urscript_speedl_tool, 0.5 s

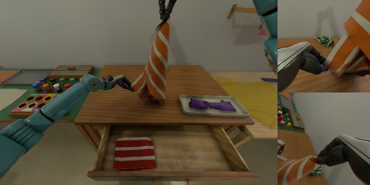R 92 38 446, 2 97 24, -55 -19 81, 0, tips 16 39 126, 22 51 126, 6 50 125. L -39 376 453, 77 63 -5, -10 4 -99, 0, tips 12 -42 124, 21 -48 125, 4 -50 127. Base. Head 0 42. Camera 1308, 0 67 74, 100 0 0

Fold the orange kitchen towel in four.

speedl(in_tool([-0.033, -0.064, 0.046, -0.05, 0.46, 0.24]), a=5) # right
rq_move(255) # right
set_thumb([0.000, 0.000, 0.000]) # right
set_index([0.000, 0.000, 0.000]) # right
set_middle([0.000, 0.000, 0.000]) # right
speedl(in_tool([-0.012, 0.035, -0.126, 0.08, -0.35, 0.08]), a=5) # left
rq_move(254) # left
set_thumb([0.000, 0.000, 0.000]) # left
set_index([0.000, 0.000, 0.000]) # left
set_middle([0.000, 0.000, 0.000]) # left
set_base([0.000, 0.000, 0.000])
set_head([0.00, 0.00])
